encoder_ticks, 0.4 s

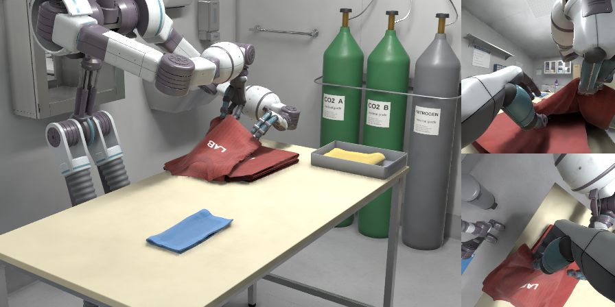R joints 86 -9 -90 91 72 -103 10, 416 260 157, 0 -72 -69, 0 69 -72, 0, tips 21 44 154, 28 64 155, 6 65 155. L joints 23 50 -20 84 144 -73 -68, 539 286 96, -21 -84 -50, -54 52 -66, 52, tips 22 -22 153, 30 -94 155, 6 -94 154. Torso joints 526. Base. Camera 1875 -1728 764, -56 78 -29, 81 58 0
3031,1944,1023,3083,2869,881,2157,0,21,44,154,28,64,155,6,65,155,2314,2616,1824,3008,3690,1217,1276,52,22,-22,153,30,-94,155,6,-94,154,526,0,0,2048

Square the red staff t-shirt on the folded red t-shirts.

3031,1944,1023,3083,2869,880,2157,0,24,64,147,29,49,149,6,59,152,2310,2608,1821,3012,3683,1225,1274,52,22,-22,153,30,-94,155,6,-94,154,526,0,0,2048
